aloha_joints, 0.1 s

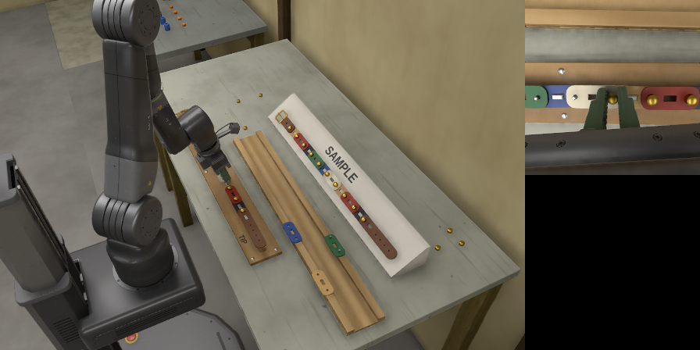R joints -45 31 132 -60 11 98, 348 188 46, 26 3 -96, 9 -100 -1, 12. Torso joints 477. Base. Camera 83 -791 1020, 26 67 -70, 91 -41 -5
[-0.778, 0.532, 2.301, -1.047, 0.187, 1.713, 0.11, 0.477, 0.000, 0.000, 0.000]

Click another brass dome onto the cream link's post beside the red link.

[-0.776, 0.538, 2.298, -1.040, 0.188, 1.705, 0.20, 0.476, 0.000, 0.000, 0.000]
